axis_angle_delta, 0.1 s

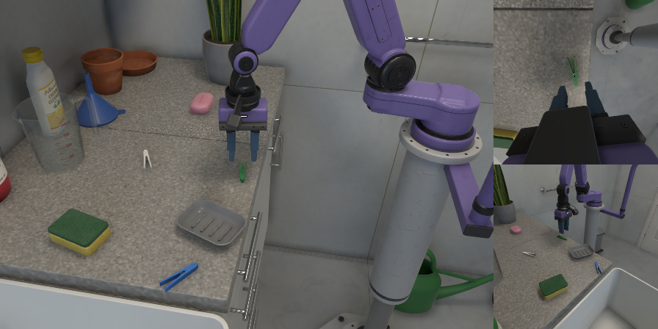R 411 96 66, 0 0 -100, -98 -18 0, 36. Camera 276 827 611, 13 -78 -61, -98 -18 1

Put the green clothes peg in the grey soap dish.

position: 0.0 0.0 -2.6; rotation: 0.00 0.00 -1.00 0.5; gripper: 3.3
